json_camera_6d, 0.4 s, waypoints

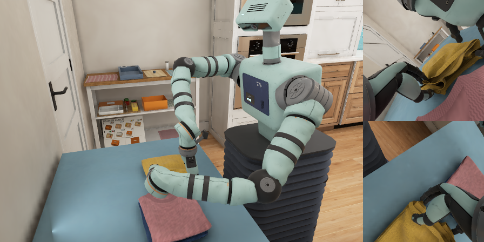R 30 206 933, -14 55 82, 23 83 -51, 37, tips 13 15 104, 17 64 105, 3 64 105. L -94 222 900, -11 68 73, 28 72 -63, 24, tips 13 -23 104, 18 -59 105, 4 -60 105. Base. Camera 588, -2 -92 -39
{"right": {"position": [0.030, 0.206, 0.933], "rotation": [0.962, -0.122, 0.245, 0.235, 0.827, -0.512], "gripper": 0.037, "thumb": [0.013, 0.015, 0.104], "index": [0.017, 0.064, 0.105], "middle": [0.003, 0.064, 0.105]}, "left": {"position": [-0.094, 0.222, 0.900], "rotation": [0.954, -0.128, 0.271, 0.277, 0.723, -0.633], "gripper": 0.024, "thumb": [0.013, -0.023, 0.104], "index": [0.018, -0.059, 0.105], "middle": [0.004, -0.060, 0.105]}, "base": [0.000, 0.000, 0.000]}

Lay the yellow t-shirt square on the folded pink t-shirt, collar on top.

{"right": {"position": [0.033, 0.192, 0.917], "rotation": [0.962, -0.121, 0.245, 0.258, 0.698, -0.668], "gripper": 0.037, "thumb": [0.013, 0.014, 0.105], "index": [0.018, 0.065, 0.105], "middle": [0.003, 0.064, 0.105]}, "left": {"position": [-0.091, 0.208, 0.884], "rotation": [0.954, -0.136, 0.268, 0.292, 0.627, -0.723], "gripper": 0.033, "thumb": [0.013, -0.015, 0.105], "index": [0.018, -0.063, 0.106], "middle": [0.004, -0.064, 0.106]}, "base": [0.000, 0.000, 0.000]}
